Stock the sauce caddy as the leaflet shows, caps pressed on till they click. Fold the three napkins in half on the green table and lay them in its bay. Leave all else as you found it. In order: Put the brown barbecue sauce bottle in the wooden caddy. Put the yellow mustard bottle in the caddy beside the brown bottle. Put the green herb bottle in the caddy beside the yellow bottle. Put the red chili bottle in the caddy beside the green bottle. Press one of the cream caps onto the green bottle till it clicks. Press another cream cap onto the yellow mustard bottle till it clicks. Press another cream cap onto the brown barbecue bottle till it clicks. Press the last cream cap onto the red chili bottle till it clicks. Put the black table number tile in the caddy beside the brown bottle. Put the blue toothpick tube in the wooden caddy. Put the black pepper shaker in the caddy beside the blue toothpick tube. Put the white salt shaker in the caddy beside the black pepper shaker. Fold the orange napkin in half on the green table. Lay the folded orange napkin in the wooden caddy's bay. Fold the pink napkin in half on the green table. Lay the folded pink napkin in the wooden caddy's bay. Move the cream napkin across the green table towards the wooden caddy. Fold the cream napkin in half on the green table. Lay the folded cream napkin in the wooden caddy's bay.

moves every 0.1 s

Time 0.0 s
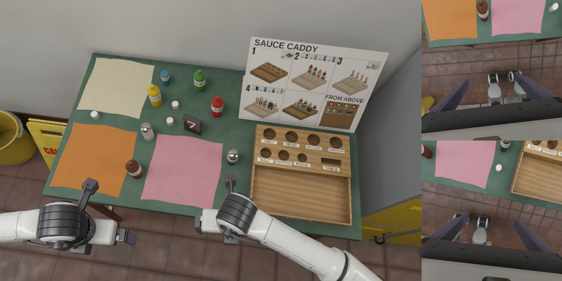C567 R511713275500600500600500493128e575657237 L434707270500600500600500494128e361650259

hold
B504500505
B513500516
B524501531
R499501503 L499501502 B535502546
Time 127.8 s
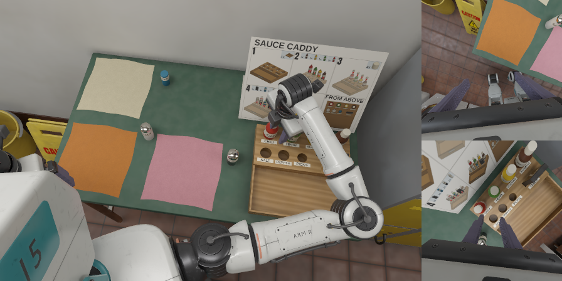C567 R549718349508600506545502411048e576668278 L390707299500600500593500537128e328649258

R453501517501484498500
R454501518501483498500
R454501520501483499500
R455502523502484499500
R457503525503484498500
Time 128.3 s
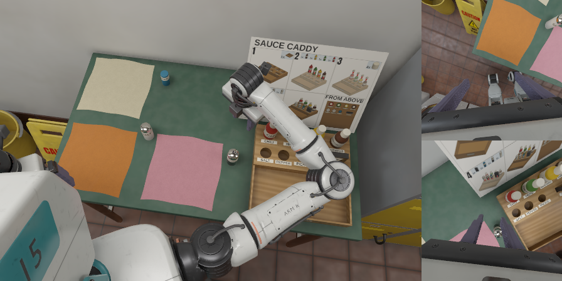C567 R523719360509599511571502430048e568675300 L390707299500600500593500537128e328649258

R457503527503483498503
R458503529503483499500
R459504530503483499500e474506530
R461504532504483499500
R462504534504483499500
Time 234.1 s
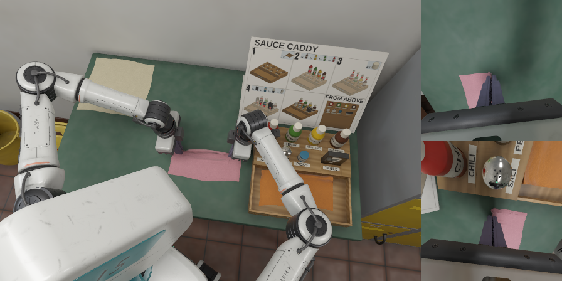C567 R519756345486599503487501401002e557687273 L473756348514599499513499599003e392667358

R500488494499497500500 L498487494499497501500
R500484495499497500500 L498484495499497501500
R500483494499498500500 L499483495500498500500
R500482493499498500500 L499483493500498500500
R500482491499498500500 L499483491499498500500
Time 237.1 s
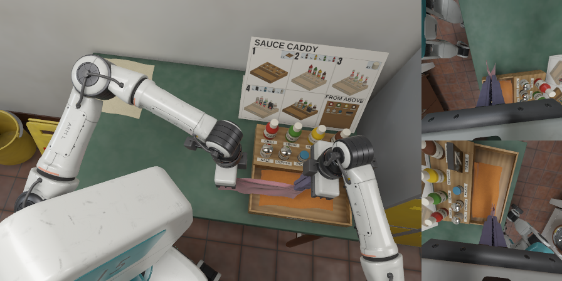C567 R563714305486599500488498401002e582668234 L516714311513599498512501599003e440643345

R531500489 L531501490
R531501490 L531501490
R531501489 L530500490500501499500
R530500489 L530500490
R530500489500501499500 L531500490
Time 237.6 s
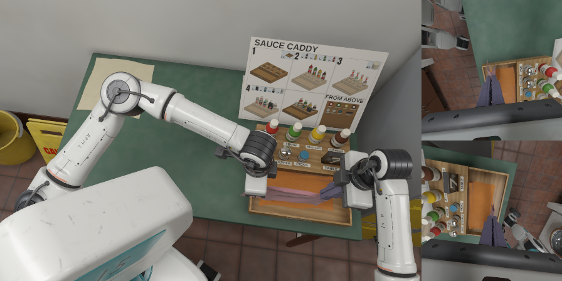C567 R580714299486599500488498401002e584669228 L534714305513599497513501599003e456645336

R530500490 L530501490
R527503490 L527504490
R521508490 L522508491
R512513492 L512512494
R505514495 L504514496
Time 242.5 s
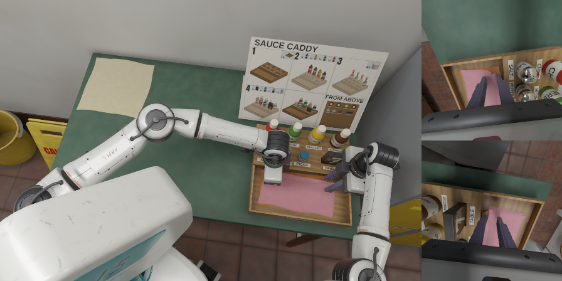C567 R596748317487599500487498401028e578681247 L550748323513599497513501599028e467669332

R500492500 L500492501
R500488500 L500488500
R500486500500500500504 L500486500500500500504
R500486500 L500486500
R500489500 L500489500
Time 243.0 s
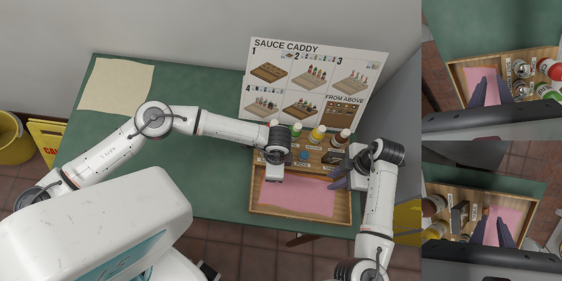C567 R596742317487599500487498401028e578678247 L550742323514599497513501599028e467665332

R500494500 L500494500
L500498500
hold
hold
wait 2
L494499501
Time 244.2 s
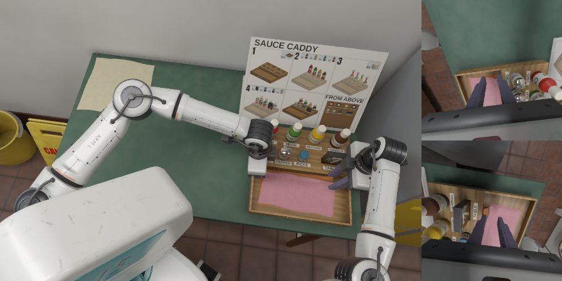C567 R596740317487599500487498401032e578677247 L535736325514599498513500599032e455658341

L458491510500502501500
L457493513500503501507
L457496519500505502500
L456499524500507502507
L456501527500508502500
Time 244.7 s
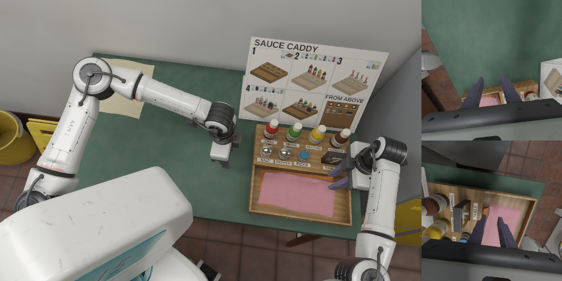C567 R596740317487599500487498401032e578677247 L511734335513599497522500598046e433654353

L457503529501509503506
L458503529501510503500e461502509
L458503529501510502507e460501506
L457504530501510502500
L457504530501510502506
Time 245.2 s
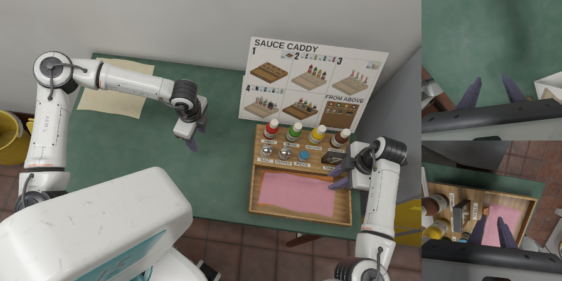C567 R596740317487599500487498401032e578678247 L487736352510599497540499592065e409656357

L458503530501510503500
L458503530501510503507
L458504529501510502500e465505496
L458504529501510502506
L458503530501510502500
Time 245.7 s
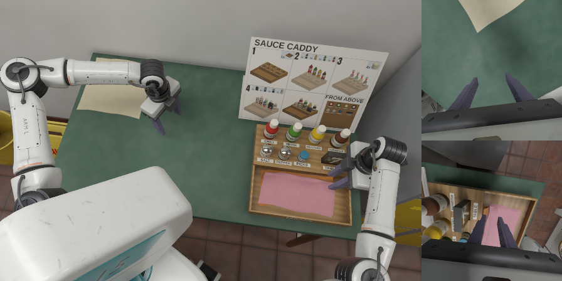C567 R596740317487599500487498401032e578677247 L463737368506600497558499582078e388660356

L458503530502509502507
L458503530502509502500
L458503530501510502506
L458503530501510502500e479505491
L459504530501510502506e482502491
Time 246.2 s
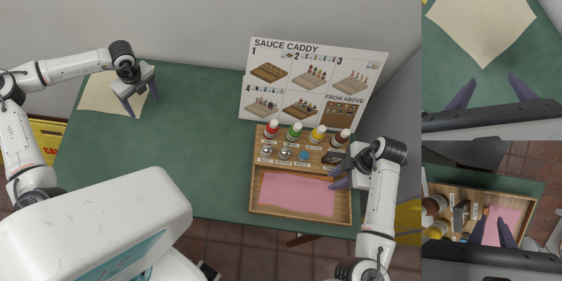C567 R596740317487599500487498401032e578677247 L440739385503600498572499569097e373664351

L459505529502510502500
L461507527502509502503
L469516521501507502500
L480524515501505502500
L490527508
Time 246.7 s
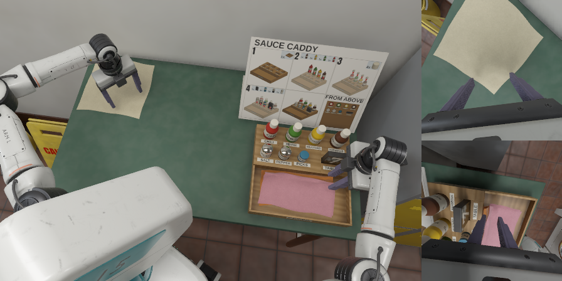C567 R596740317487599500487498401032e578677247 L423748396500600500581500559100e367668348

L497525502
L500519500
L501512500
L501506500
hold
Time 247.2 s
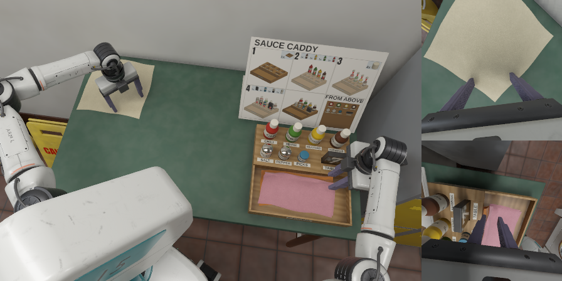C567 R596740317487599500487498401032e578677247 L423755396500600500581500559100e367670348

L500500500
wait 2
L500502500
L500505500
L500506500
L500504500
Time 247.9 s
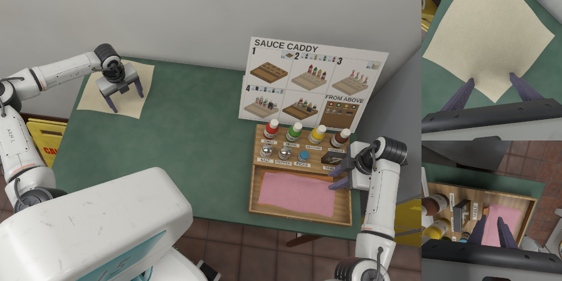C567 R596740317487599500487498401032e578677247 L423757396500600500581500559100e368671349

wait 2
L500503500
L500502500
L501502499
L502502498
L503502496
R500500500 L505501493
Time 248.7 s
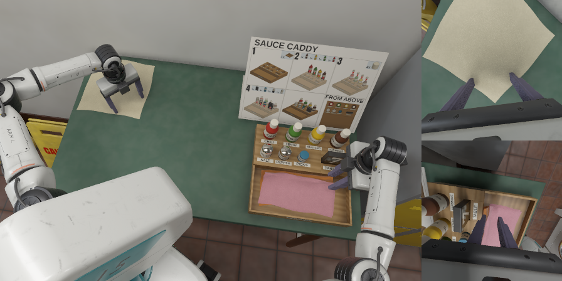C567 R596740317487599500487498401032e578677247 L423757396499600501581500559100e368671349

L507502492
L507502491
L508502489
L509502488
L510503488
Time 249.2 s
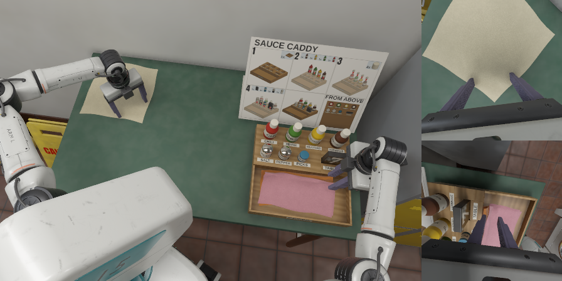C567 R596740317487599500487498401032e578677247 L427757391499600501581500559100e368671349

L510503488
L510503487499500499500
L510503487
L508503489
L506503492
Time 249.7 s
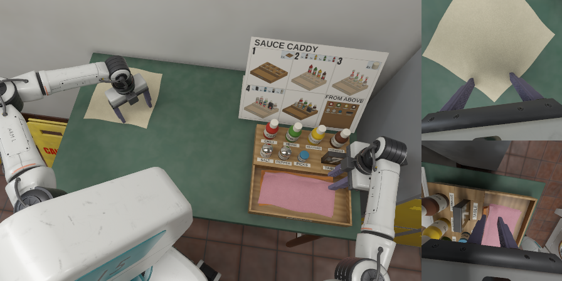C567 R596740317487599500487498401032e578677247 L432757386499600501581500559100e369670349

L503503495
L502503496
hold
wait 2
L503503496
L505504493
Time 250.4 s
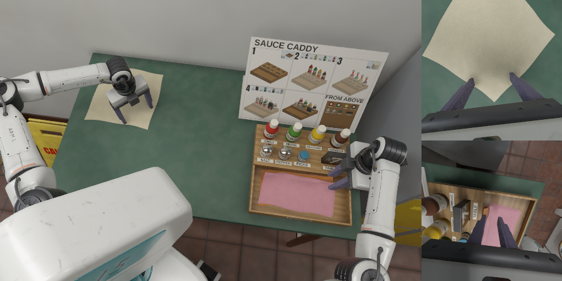C567 R596740317487599500487498401032e578677247 L433757385499600501581500559100e369670349

L506504490
L508504489
L509504488
L510504487
L510503486
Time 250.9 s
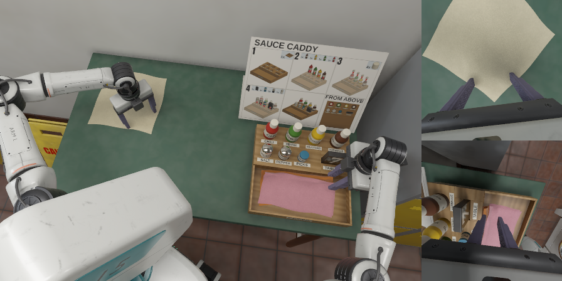C567 R596740317487599500487498401032e578677247 L437757380499600501581500559100e370670350

L510503486
L509503487
L510503487
L510503487
L510503486
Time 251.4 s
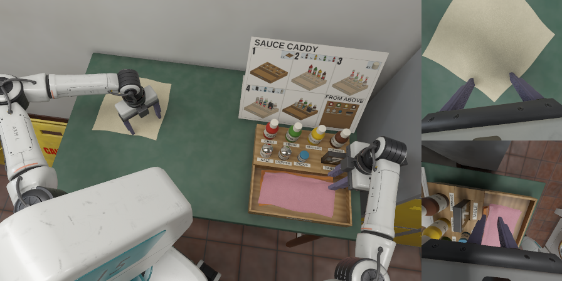C567 R596740317487599500487498401032e578677247 L441757374499600501581500559100e372670351

L509504486
L509503487
L509504488
L508503490
L506503490
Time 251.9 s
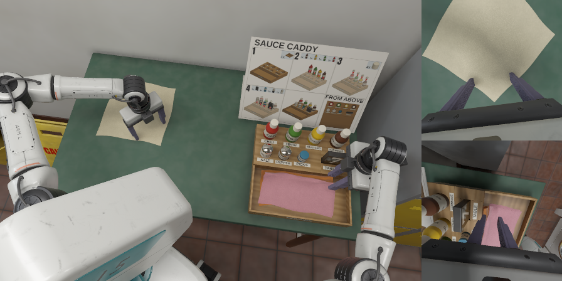C567 R596740317487599500487498401032e578677247 L445757369499600501581500559100e375670352

L505503492
hold
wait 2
L502504497
L504503494
L506503491
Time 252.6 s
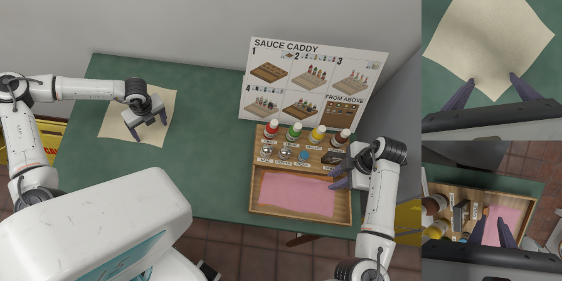C567 R596740317487599500487498401032e578677247 L447757367499600500581500559100e376670353

L507503490
L509503488
L510503486
L511503485
L511503485
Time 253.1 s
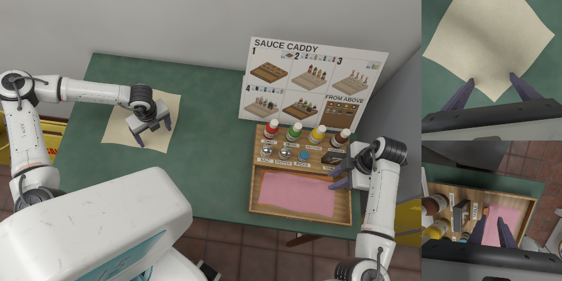C567 R596740317487599500487498401032e578677247 L451757362499600501581500559100e379670354

L511503485
L511503486
L511503485
L510503485
L510503485
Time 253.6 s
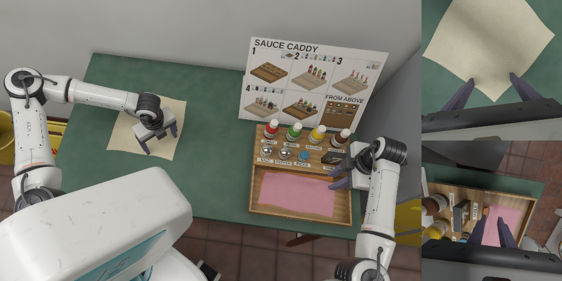C567 R596740317487599500487498401032e578677247 L457757355499600501581500559100e385670356

L511503485
L511503485
L511503486
L511503486
L511503485
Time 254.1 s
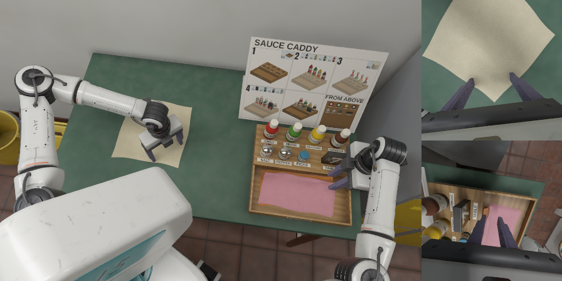C567 R596740317487599500487498401032e578677247 L462757348499600501581500559100e391670358

L511503485
L510503485
L510503485
L511503485
L511503485
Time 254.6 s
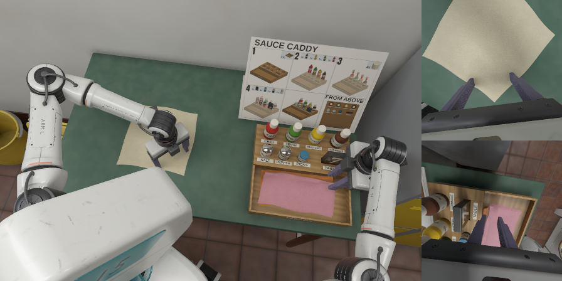C567 R596740317487599500487498401032e578677247 L467757341499600501581500559100e398670359

L511503486
L511503486
L511503485
L511503485
L511503485
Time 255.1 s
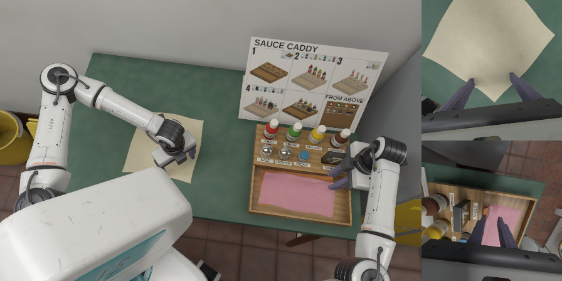C567 R596740317487599500487498401032e578677247 L473757335499600501581500559100e405670360

L511503485
L511503485
L511503486
L511503486
L510503486
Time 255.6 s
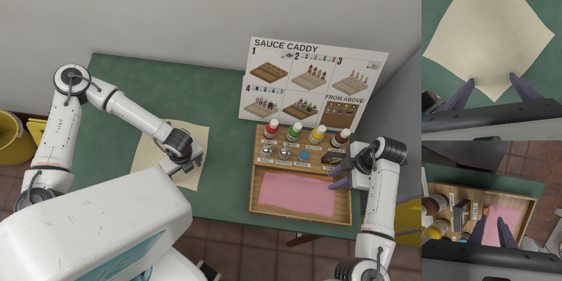C567 R596740317487599500487498401032e578677247 L478757328499600501581500559100e413671360

L509503488
L507503490
L505503492
L504503494
hold
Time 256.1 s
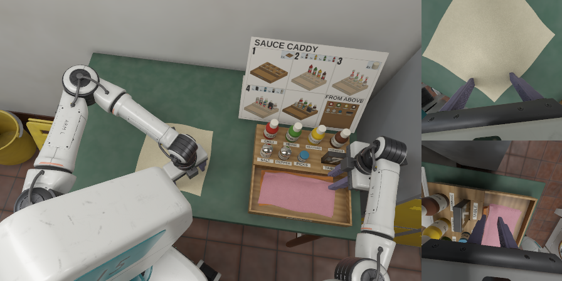C567 R596740317487599500487498401032e578677247 L481757324499600501581500559100e418671359

hold
hold
R495497500 L501498498
R489493500 L501493498
R483490500 L500488500
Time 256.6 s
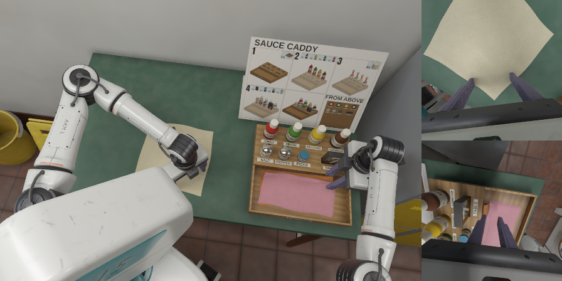C567 R593738317487599500487498401032e578677246 L482754324500600500581500559100e418670359

R476489500500500500503 L498487501500499499496
R468492501500501501500 L493490503499496499500
R463496502500501501504 L489492506499494499490
R459499503 L487495508499492499500
R457500504500501501500 L486498509499491499495
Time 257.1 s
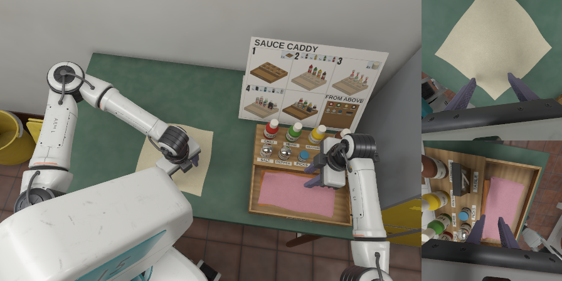C567 R573735318487599501486499401036e580677243 L477750327502600499574499567085e410668360

R457500505 L485500509499491499500
R457500505501501501503e498499506 L485500509499492499495
R457500504e497499508 L485499508499492498500
R457500504500501500500e496499509 L486499509499491498495
R457501505500502500500 L486500509499491499500
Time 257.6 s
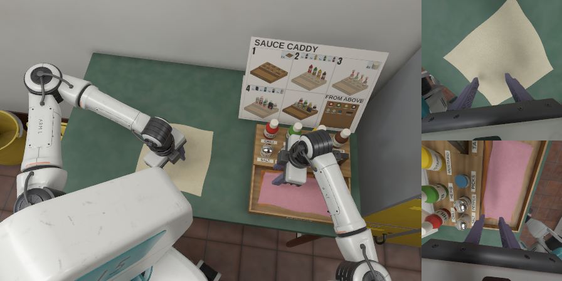C567 R549735320487599502484500401039e578677246 L468749332506600497562498579075e396669359

R458500504500501501504 L485500509499491499495
R457500504500501501500 L485499509499492499500
R457501505 L485499508499492499495
R460504508 L485500509499491499500
R463507510 L486500509499491499495e478499493
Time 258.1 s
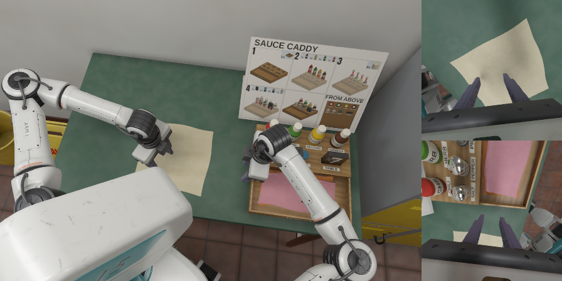C567 R526736324487599502482500402043e573677256 L460749336509600497547499588060e383671356

R464509512501500501500 L486499508499492499500
R466510514 L485499509499492499495
R467511514 L485499509499491499500
R467511515 L485500509499491499495
R467511515 L485500509499491499500
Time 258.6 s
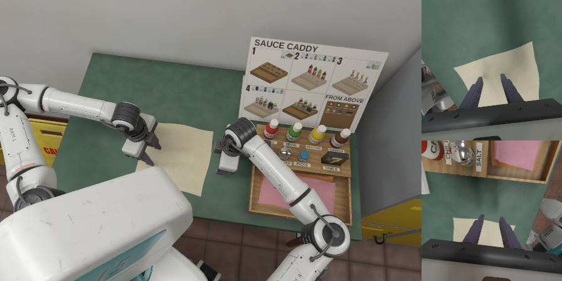C567 R506742331486599503482500402043e563680269 L452749341512599496532500595050e371671350

R468511514 L485499509499491499496
R470511513 L486500509499492499500
R472512512 L487502508500493499500
R480513509 L491507506500494499500
R488514506 L495511503
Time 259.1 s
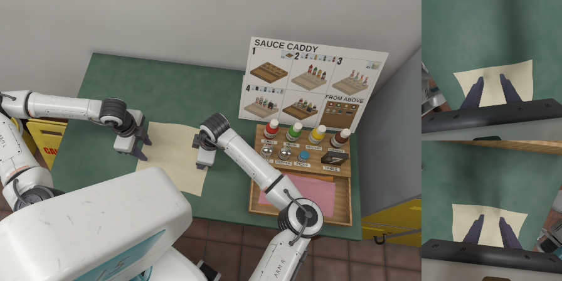C567 R492749337486599503482500402043e551683278 L445751345515599497519500598046e361673344

R495513503 L498512502500499500500
R498512500 L499511500500499500497
R500510500 L500510500
R500508500 L500508500
R500505500 L500504500500500500497
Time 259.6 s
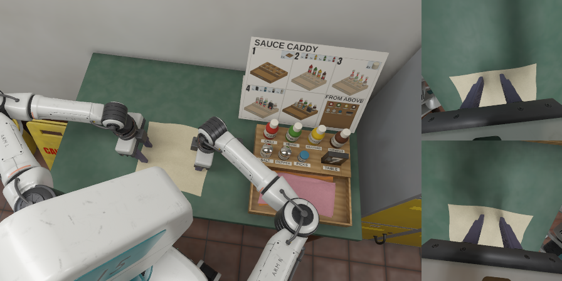C567 R491755338486599503482500402043e550686279 L445756346515599497518500598043e361675344

hold
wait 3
R500501500
L500499501
R500502500 L500499502
R500502500
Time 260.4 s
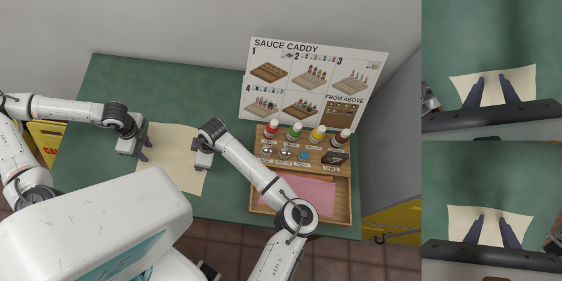C567 R491755338486599503482500402043e550687279 L445756346515599497518500598043e361675344

L501500501
hold
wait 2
R500501500 L500501500
R500503500 L500503500
R500504500 L500504500
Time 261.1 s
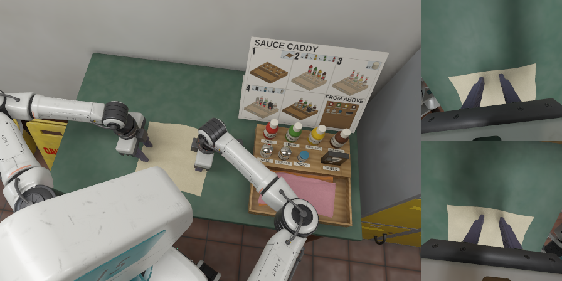C567 R491756338486599503482500402043e550687278 L445756346515599497518500598043e361675345

R500504500 L500504500
R499505500
hold
R500504500 L500503500
hold
R500503500
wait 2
R500503500500501500493 L500503500500500500493
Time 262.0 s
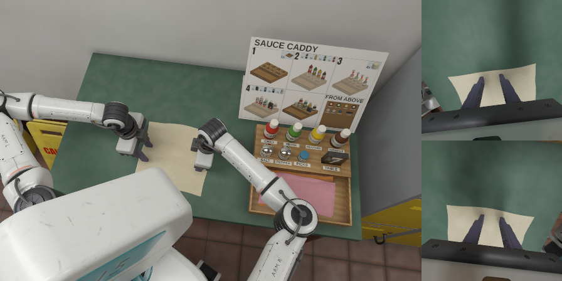C567 R491756338486599503482500402043e549687279 L445756346515599497518500598043e362675345

hold
R500504500500500500500 L500502500
R500504500500500500504
R500503500
L500503501
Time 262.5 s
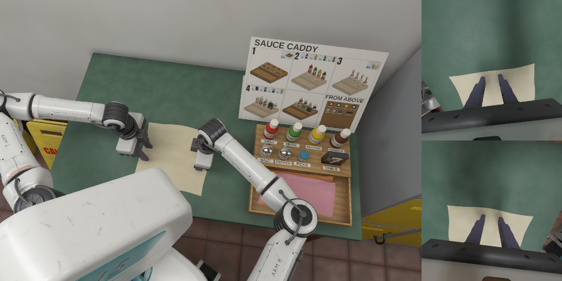C567 R491756338486599503481500402036e549687279 L445756346514599497518500598036e362675345

R500503501500500500494 L500503501500500500494
hold
R500504501
hold
hold
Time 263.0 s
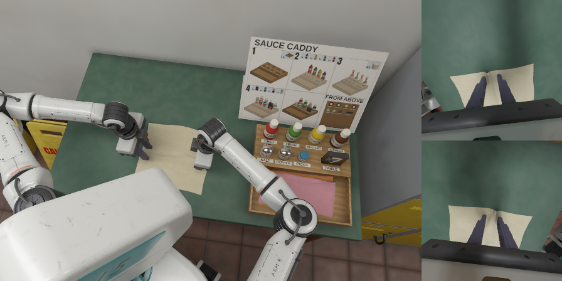C567 R491756338486599503481500402031e549687279 L445756346514599497518500598031e362675345

R500503501
R500503501500500500493 L500503500500500500493
hold
R500504500
L500502500
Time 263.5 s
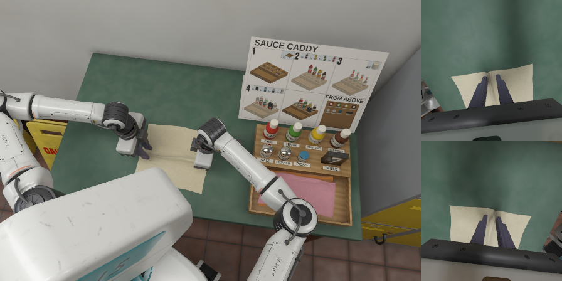C567 R491756338486599503481500402024e549687279 L445756346514599497518500598024e362675345

hold
R500503500 L500503501
R500503500500500500494 L500503501499500500494
hold
R500504501 L499502500
hold
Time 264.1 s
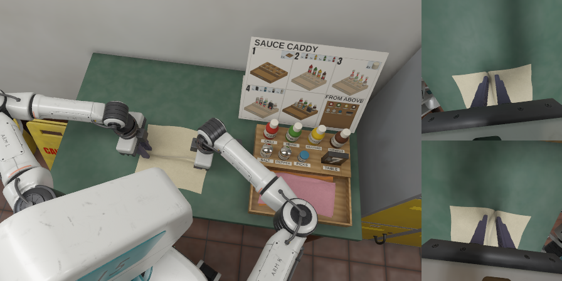C567 R491756338486599503481500402019e549687279 L445756346514599497518501598018e362675345

L500503500
R500503500 L500503500500500500500
R500503500500500500493 L500503500500500500494
hold
hold
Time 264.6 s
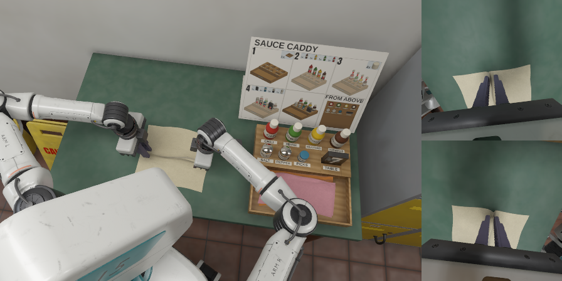C567 R491756338486599503481500402012e549687279 L445756346515599497518500598013e362675345

R501504501
R501504501500500500494 L499503500500500500494
R501504501500500500494 L500503500500500500494
hold
hold
R501503500
hold
R500504501
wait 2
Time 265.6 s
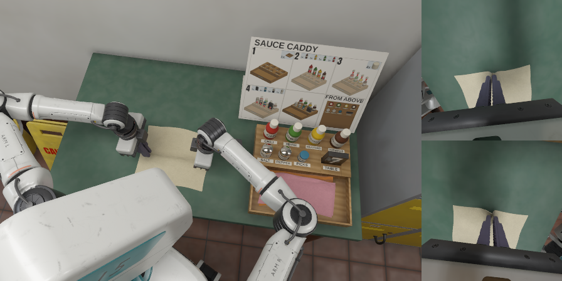C567 R491756338486599503482500402008e549687279 L445756346515599497518500598005e362675345

hold
R501503500
hold
hold
R500504501
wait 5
R501503500
hold
R500504501
hold
hold
hold
hold
R501503500
hold
hold
R500504501
